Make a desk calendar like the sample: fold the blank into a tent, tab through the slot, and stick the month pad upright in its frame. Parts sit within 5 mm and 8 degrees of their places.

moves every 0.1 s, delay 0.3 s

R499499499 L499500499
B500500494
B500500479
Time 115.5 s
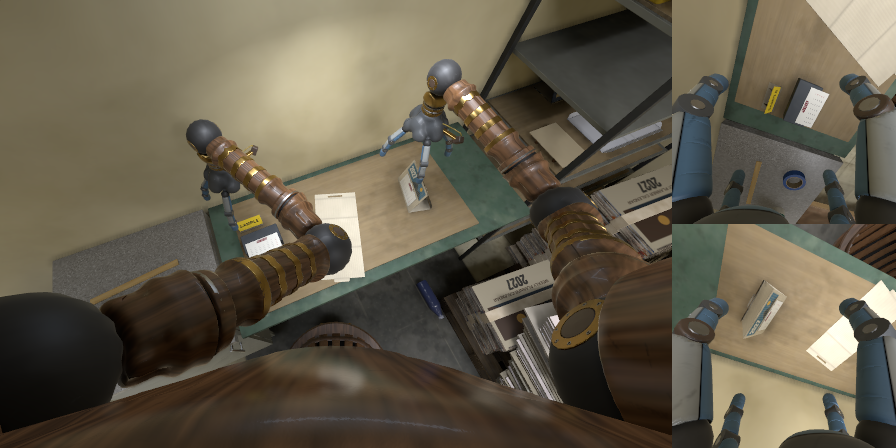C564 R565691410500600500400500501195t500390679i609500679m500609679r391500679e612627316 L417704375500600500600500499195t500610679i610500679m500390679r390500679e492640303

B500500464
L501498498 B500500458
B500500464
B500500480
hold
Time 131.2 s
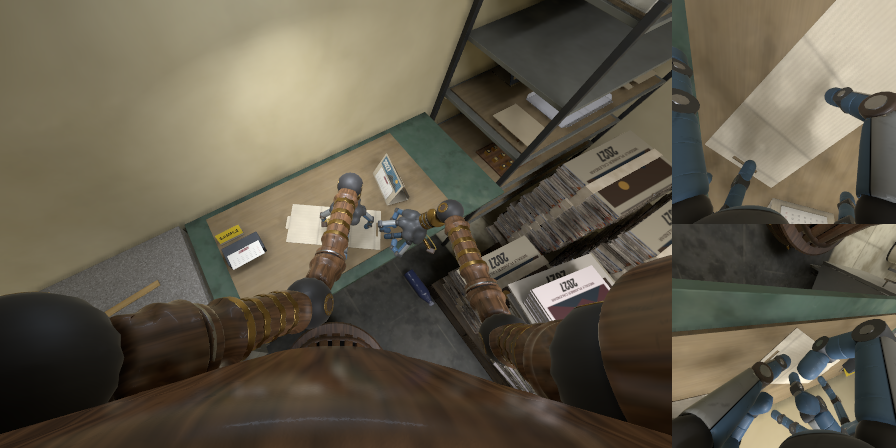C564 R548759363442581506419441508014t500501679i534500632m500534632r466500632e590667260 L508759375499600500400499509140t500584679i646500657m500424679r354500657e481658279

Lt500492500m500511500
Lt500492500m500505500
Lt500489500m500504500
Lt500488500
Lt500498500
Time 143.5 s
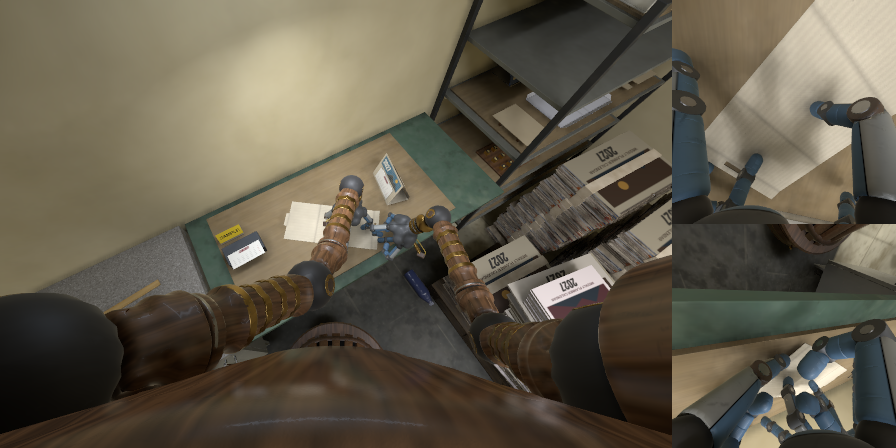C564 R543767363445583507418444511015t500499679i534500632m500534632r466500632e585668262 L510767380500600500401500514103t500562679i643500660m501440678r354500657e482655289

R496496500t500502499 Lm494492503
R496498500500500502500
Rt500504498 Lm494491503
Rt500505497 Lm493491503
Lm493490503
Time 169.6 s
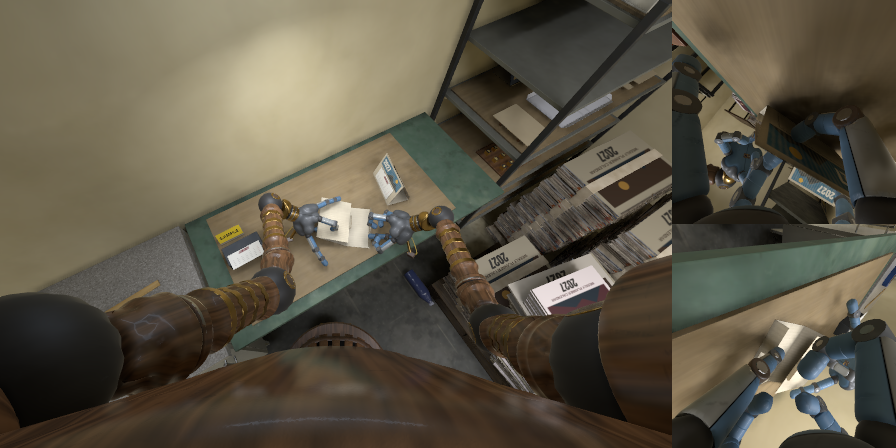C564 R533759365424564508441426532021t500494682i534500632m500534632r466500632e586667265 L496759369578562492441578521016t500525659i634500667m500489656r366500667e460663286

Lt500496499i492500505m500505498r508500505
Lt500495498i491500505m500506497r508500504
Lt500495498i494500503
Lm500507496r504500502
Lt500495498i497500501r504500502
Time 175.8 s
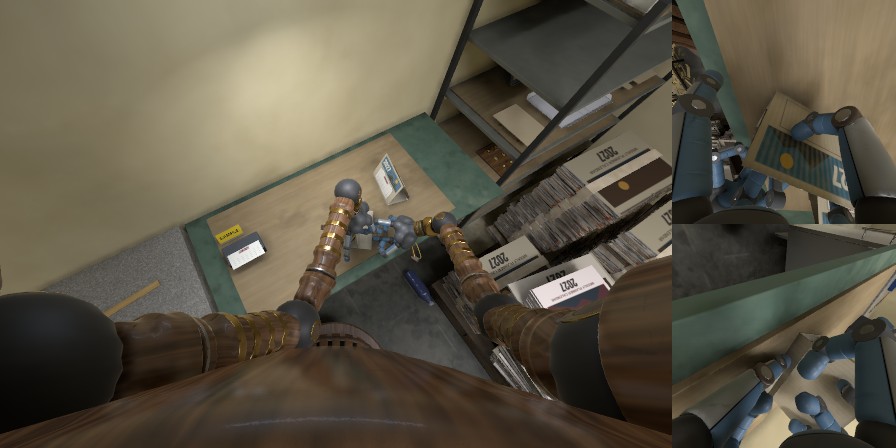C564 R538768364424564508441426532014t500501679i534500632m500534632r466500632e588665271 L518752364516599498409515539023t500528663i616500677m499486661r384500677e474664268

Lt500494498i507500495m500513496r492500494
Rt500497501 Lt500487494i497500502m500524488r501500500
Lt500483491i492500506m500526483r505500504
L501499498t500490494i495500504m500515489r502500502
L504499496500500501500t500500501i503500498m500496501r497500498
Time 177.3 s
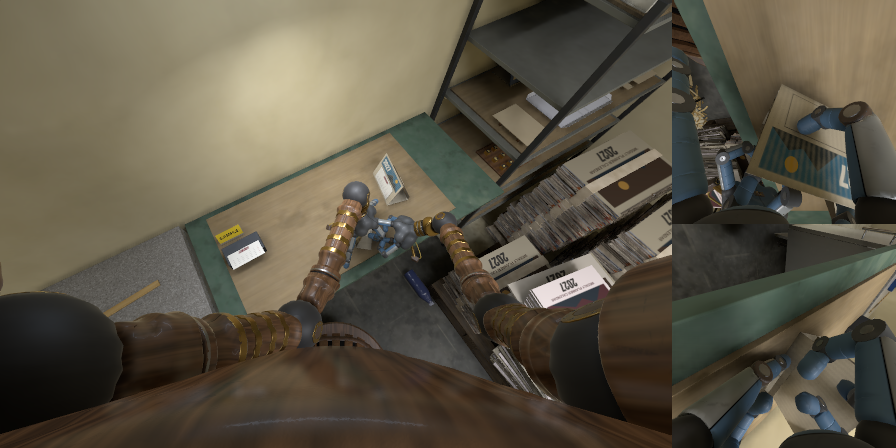C564 R538768364424565508441426532014t500500679i534500632m500534632r466500632e588665271 L523752363514599498411513543052t500537665i646500658m500466663r355500659e475664268

L500500499t500498500
L501500499t500498500
L502501498
L502501498t500497500
Lt500497499
hold
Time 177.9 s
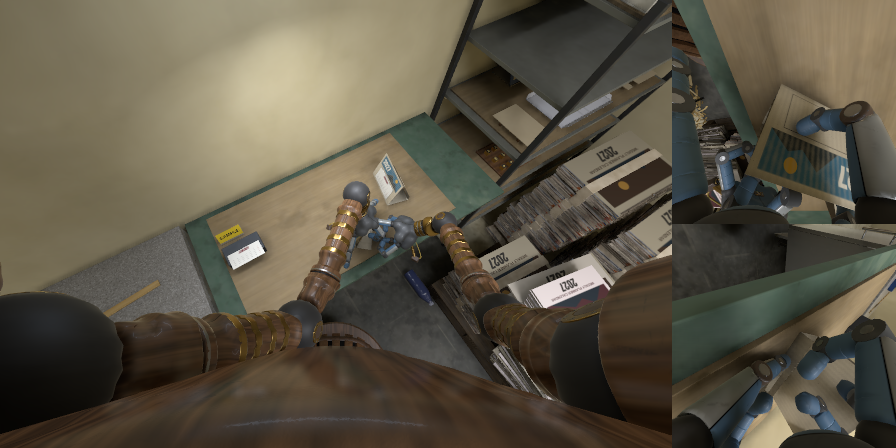C564 R539768364424565508441426532015t500500679i534500632m500534632r466500632e588665271 L523752363514599499411513543050t500536664i646500658m500466663r355500659e476663268

Lt500497499
Lt500497500
L500501498
L499501498
L498501498
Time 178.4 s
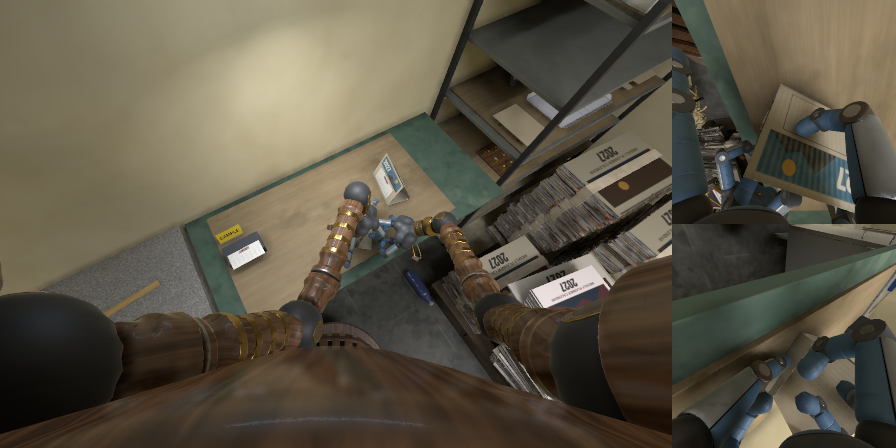C564 R539768364424565508441426532015t500500679i534500632m500534632r466500632e588665271 L523752363514599499410513543049t500535663i646500658m500466663r355500659e476663268

L496500499
L496499499
L496499499
hold
Lt500501500
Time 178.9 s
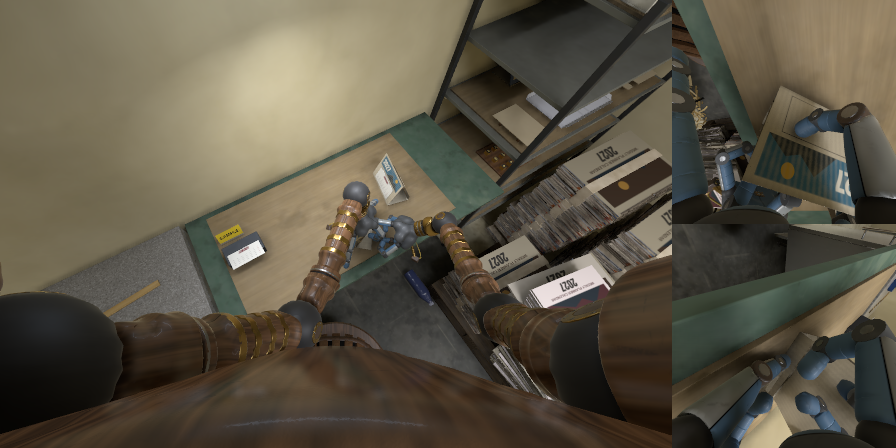C564 R538768364424565508441426532014t500500679i534500632m500534632r466500632e588665271 L522752363514599499411513543047t500533663i646500658m500466663r355500659e475664268

Rt500496502 Lt500502500
hold
hold
hold
L498499499
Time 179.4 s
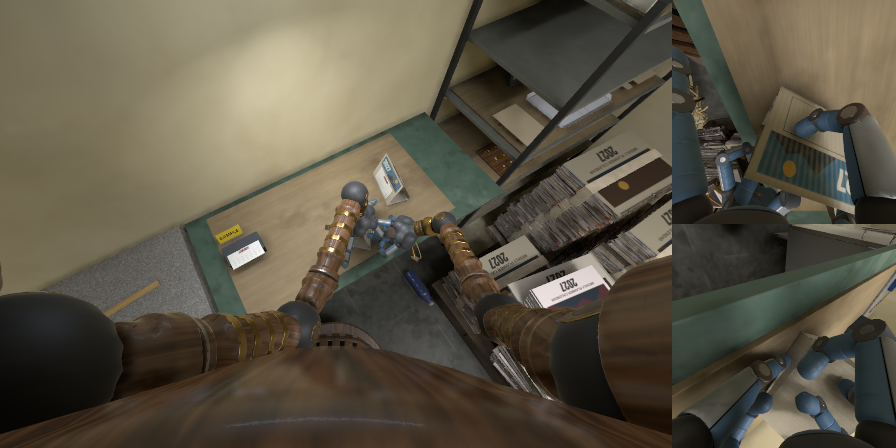C564 R538768364424565508441426532015t500500679i534500632m500534632r466500632e588665271 L522752363514599498411514543048t500534663i646500658m500466663r355500659e475664268

hold
Rt500495502 L498499499
hold
hold
Rt500497502 L499497499t500502503m500498503
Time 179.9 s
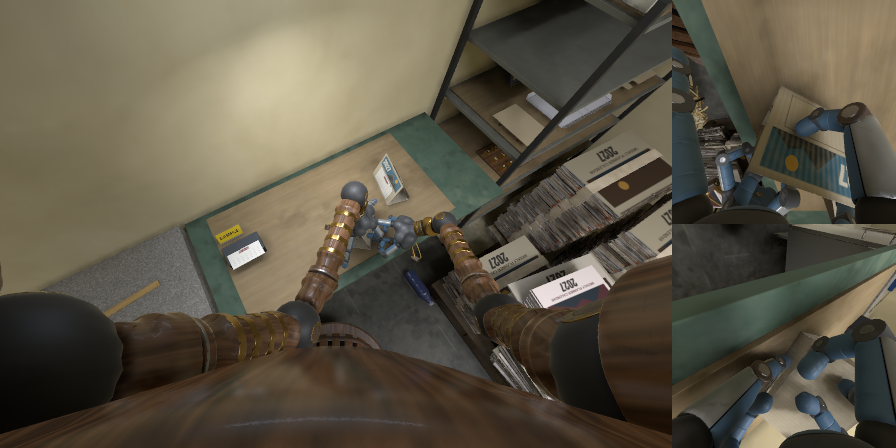C564 R538768364424565508441426532015t500500679i534500632m500534632r466500632e588665271 L521752363514599498411514543049t500534663i646500658m500466663r355500659e474664268

L499496498t500501502
L501497498t500501501
Rt500496502 L503500498
L504500498
L504500498
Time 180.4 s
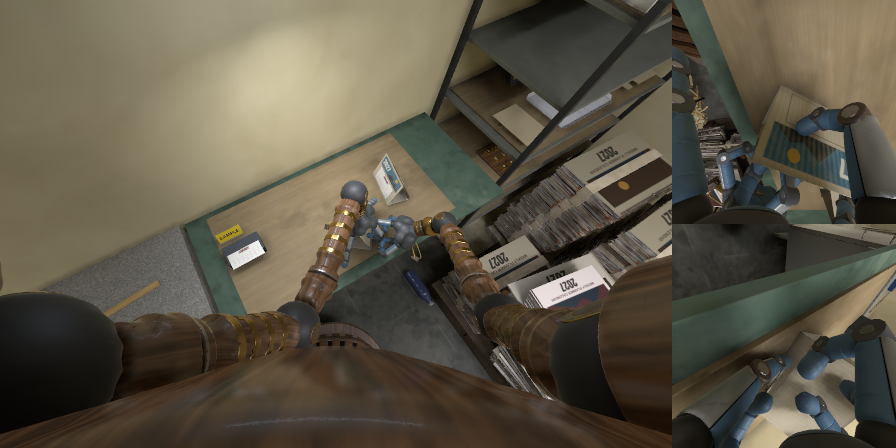C564 R538768364424565508441426532015t500500678i534500632m500534632r466500632e588665271 L521751362514599498411513543052t500536666i646500658m500464666r355500659e474664267

L503501499
L502501499
Rt500496503
Lt500499499
hold
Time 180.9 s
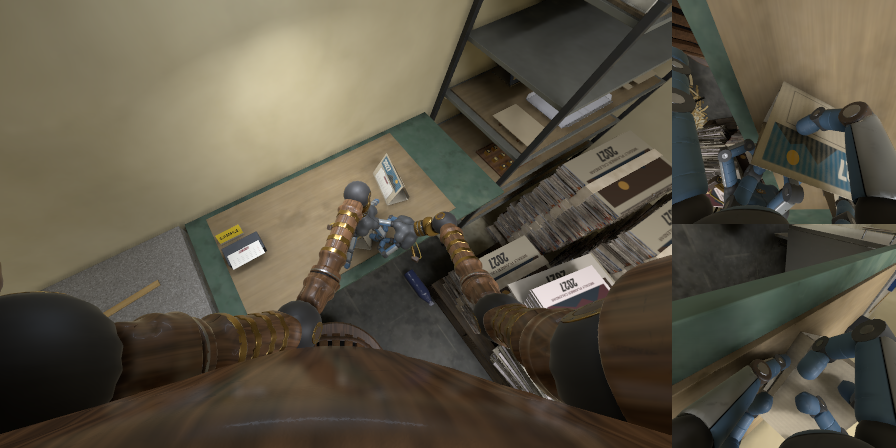C564 R538768364424565508441426532015t500500678i534500632m500534632r466500632e588665271 L524752362514599498411513543053t500536665i646500658m500464666r355500659e475664268

Lt500499499
Rt500494502
L496500499
L492500499t500500501
Rt500496502 L493500500t500500502
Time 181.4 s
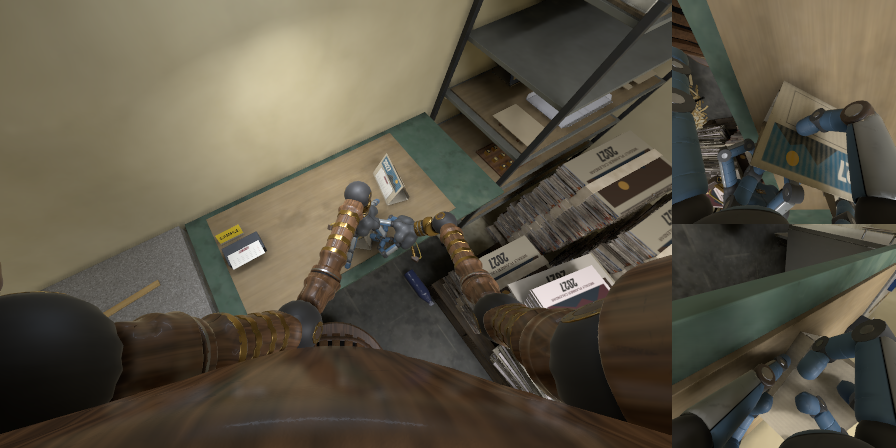C564 R538768364424564508441426532014t500500679i534500632m500534632r466500632e588665271 L524752362514599498411513543052t500535664i646500658m500464666r355500659e476664268

Lt500501502e505498501
hold
hold
R503496496 L497494499t500502502m500498502
R508491494500501500500t500496503 L495488499
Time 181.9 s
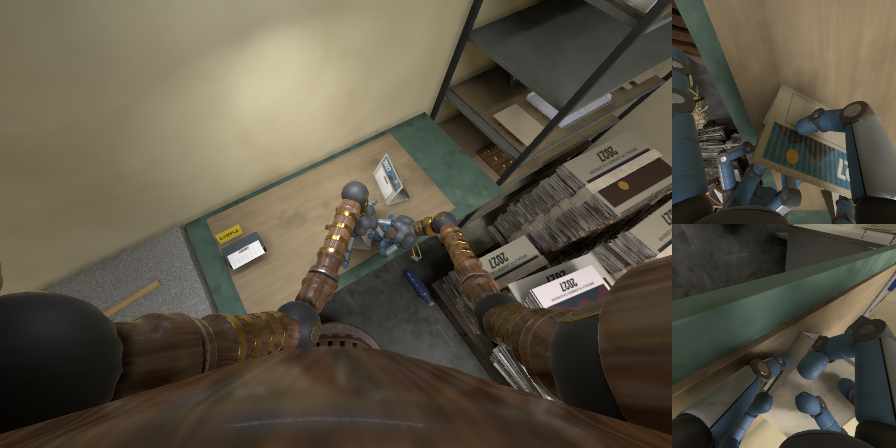C564 R539768364424565508441426532015t500500678i534500632m500534632r466500632e588665271 L522752362514599498411514543052t500536666i646500658m500464666r355500659e475664267

R511483494499504498500e491507479 L496477499
R510477494498505495500t500503499e477511474 L498465499
R506472497497506492500t500503498e463512477 L493464497500496500500
R500468502495507488500t500503498e454510483 L480473495500488501500
R495464506494508485500 L468482494499481501500
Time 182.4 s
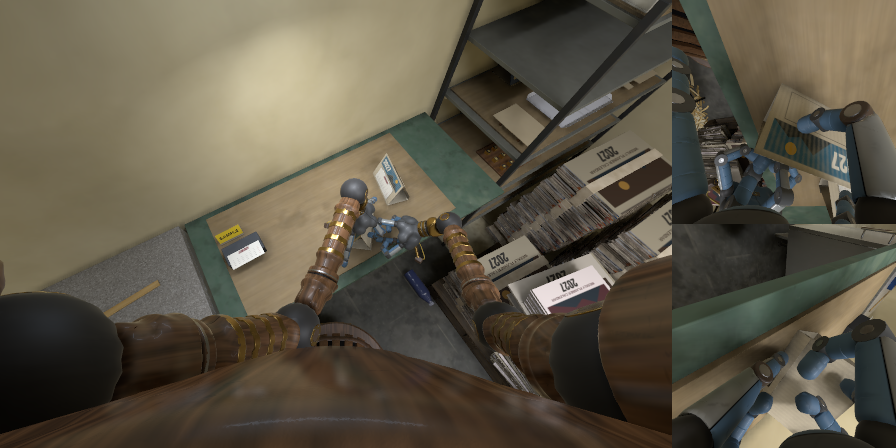C564 R542763362426566510440428535019t500496681i534500632m500534632r466500632e582669261 L521744362514599499411514543056t500538668i646500658m500462668r355500659e474664265

R493460509493510483500 L460493492499474501500
R493460509492511482500 L454503491499470501500
R490464508493510482500 L453506490498470501500e463510488
R488469507493509483500e527499505 L456505491498471501500
R486478506494508485500e547497512 L463503492499475501500
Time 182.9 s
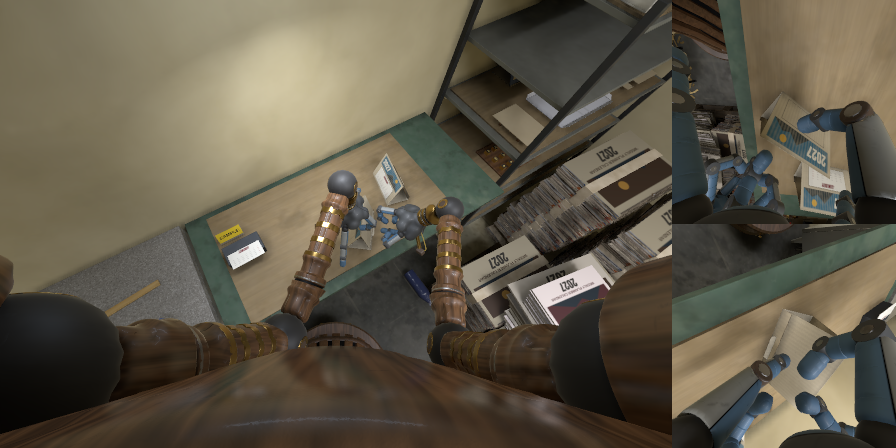C564 R544745366447584513432449552015t500500679i534500632m500534632r466500632e556672256 L507734360512599503401512510056t500538668i646500658m500462668r355500659e460670259

R484484507495508487500e553493521 L468503493499479501500
R483489507496507489500e546490529 L470504493498480501500e466501500
R481492507496506490500e536488535 L471504494498481501500
R479496507496506491500e526487539 L471503494499482500500
R477497507496506491500e518485541 L473502494499483500500
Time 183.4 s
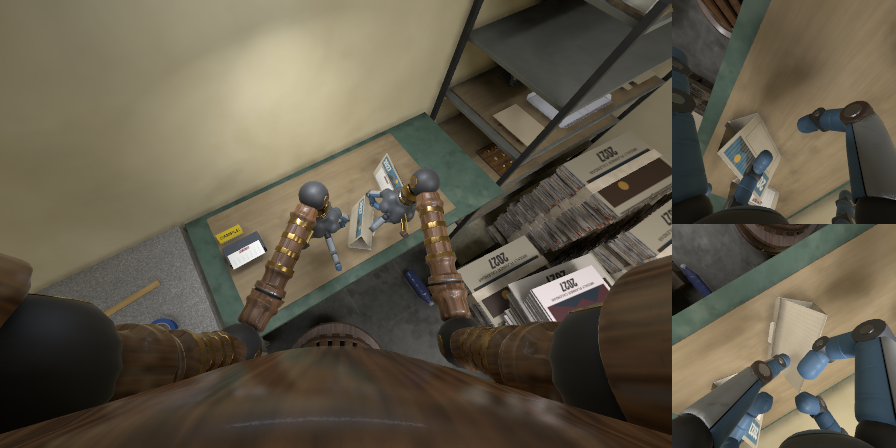C564 R538732371476597508431477569015t500500679i534500632m500534632r466500632e575670264 L485736357508599507408510462056t500538668i646500658m500462668r355500659e435672257

R477498506497505491500e510484542 L470503494499481500500
R479498506497505492500e501486540 L464504492498476500500
R482498506497505493500 L455505490498471501500
R489498503 L452505490498469501500
L452505490498469500500
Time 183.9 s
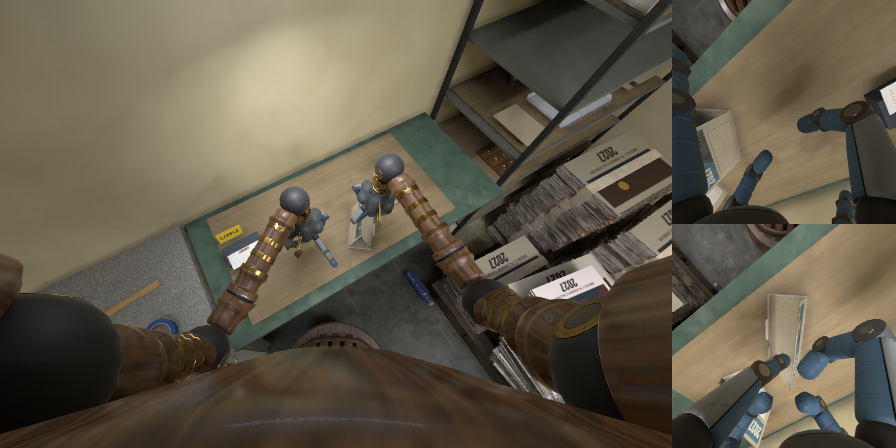C564 R527731375495600502436495577015t500500679i534500632m500534632r466500632e584662285 L469738354504600507429508430056t500538668i646500658m500462668r355500659e419671254

L453504490498469500500e488497487
R501499498500500500500 L454504491498469500500e492498488
L454505491498469500500e496499489
L453505491498469499500e499500489
L452505491498468499500e502500490
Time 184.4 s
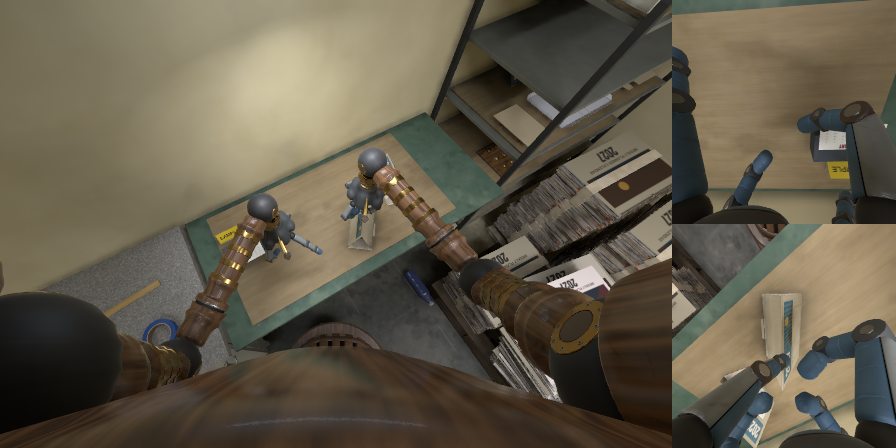C564 R524730376500600500439500579015t500500679i534500632m500534632r466500632e583661290 L443741349500600505482505402056t500538668i646500658m500462668r355500659e408669246

L455507491498470500500e504501493
L463514492498475500500e506501496
L472519494499481500500
L486519497500491500500
L497515499
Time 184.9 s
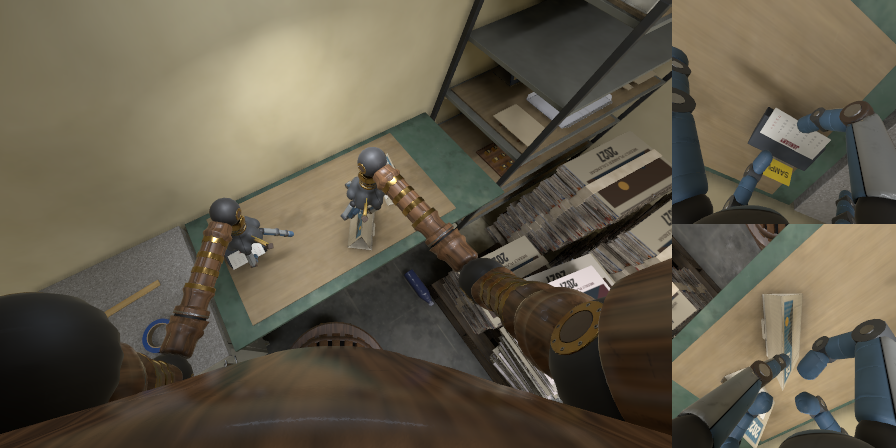C564 R524730376500600500439501579015t500500679i534500632m500534632r466500632e583660290 L417745345501600501541500409056t500538668i646500658m500462668r355500659e408669240

L502507499500500501500
hold
hold
hold
hold
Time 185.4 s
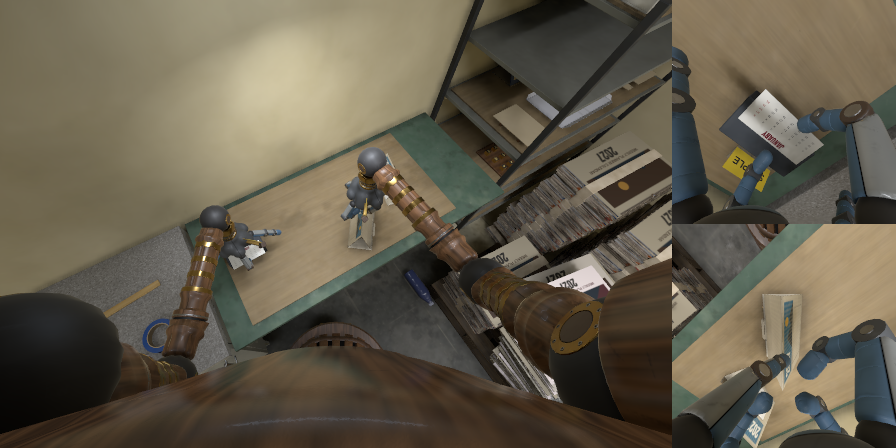C564 R524730376500600500439501579015t500500679i534500632m500534632r466500632e583660290 L412753344501600500552499415056t500538668i646500658m500462668r355500659e410669240

hold
R502500499
L502499499
hold
hold
hold
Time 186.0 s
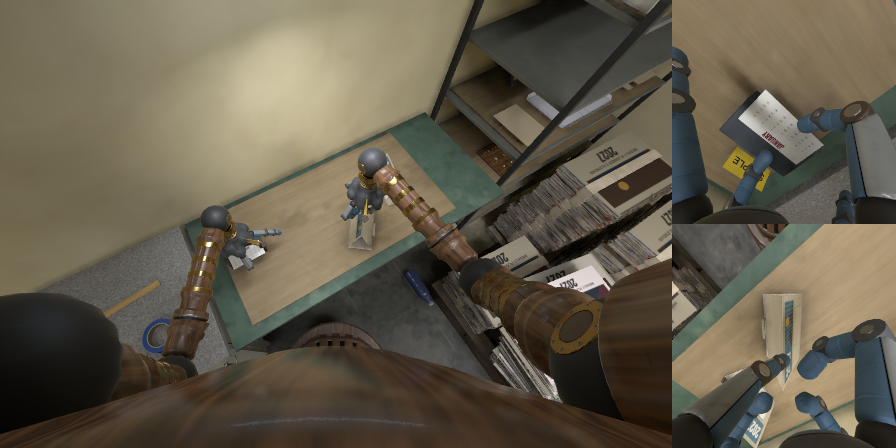C564 R524731376500600500439501579015t500500679i534500632m500534632r466500632e583660290 L412753344501600500552500415056t500538668i646500658m500462668r355500659e410669240

Rt500493503i502500506m500502506r498500506
Rt500464511i514500528m500514527r486500528
Rt500426510i543500545m500543545r457500545
Rt500414500i563500538m500563538r437500538
Rt500434490i558500517m500558517r441500517
Rt500466490
Rt500483493i514500498m500514498r486500498
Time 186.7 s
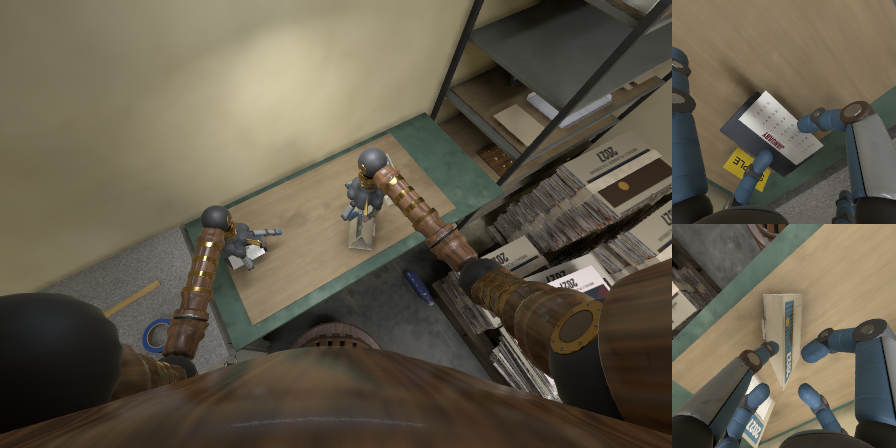C564 R524731376500600500439501579098t500444691i562500672m500562672r439500672e583660290 L412753344500600500552500415056t500538668i646500658m500462668r355500659e410669240

Ri505500499
Rt500495498
Rr499500500
Rt500499500
Rt500509500i496500500m500496500r504500500 L501501500
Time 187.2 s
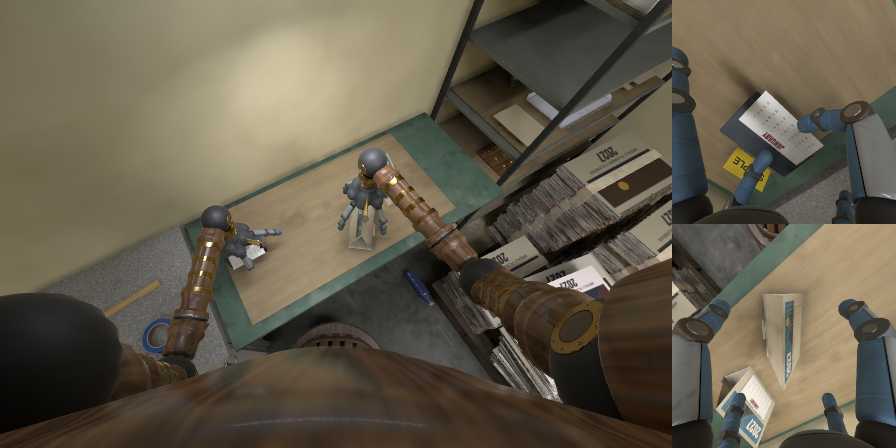C564 R524731376500600500439501579195t500391679i609500679m500609679r391500679e583660290 L412753344500600500552500415056t500538668i646500658m500462668r355500659e410669240

Rt500514500i490500500m500490500r511500500 L500504500
Ri488500500m500489500r511500500 L500507500
Rt500508500i489500500m500489500r511500500 L500508499
Rt500505500i489500499m500490499r511500499 L500508499
Rt500505500i489500499m500490499r511500499 L500505499
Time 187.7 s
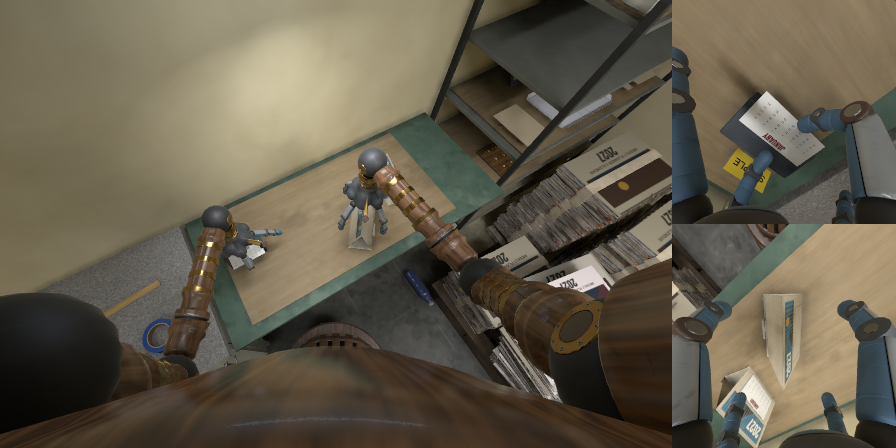C564 R524731376500600500439501579181t500401679i602500679m500602679r399500679e583660290 L412755344501600500552500415056t500538668i646500658m500462668r355500659e411669241

Rt500505500i489500500m500489500r511500500 L500503499
Rt500507500i487500500m500488500r512500500
Rt500508500i487500500m500487500r513500500
Rt500508500i488500500m500488500r512500500
Rt500508500i488500500m500488500r512500500
